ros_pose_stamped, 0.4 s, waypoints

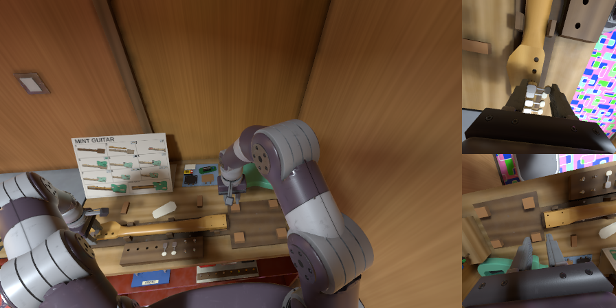R 434 -53 201, 0 0 -100, 0 100 0, 30. L 410 484 78, 0 0 -100, -100 0 0, 46. Base. Camera 24 -6 841, 71 -8 -70, -10 -99 0
right_pose: {position: {x: 0.4341, y: -0.0525, z: 0.2007}, orientation: {x: 0.000, y: 1.000, z: -0.001, w: 0.002}}
right_gripper: {position: 0.0299}
left_pose: {position: {x: 0.4104, y: 0.4844, z: 0.0783}, orientation: {x: 0.706, y: -0.708, z: 0.001, w: 0.001}}
left_gripper: {position: 0.0458}
base: {forward: 0.0000, left: 0.0000, turn_left: 0.000}

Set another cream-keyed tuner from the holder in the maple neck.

right_pose: {position: {x: 0.4342, y: -0.0524, z: 0.2007}, orientation: {x: 0.000, y: 1.000, z: -0.001, w: 0.002}}
left_pose: {position: {x: 0.4106, y: 0.4844, z: 0.0618}, orientation: {x: 0.706, y: -0.708, z: 0.001, w: 0.000}}
left_gripper: {position: 0.0358}
base: {forward: -0.0001, left: 0.0000, turn_left: 0.000}
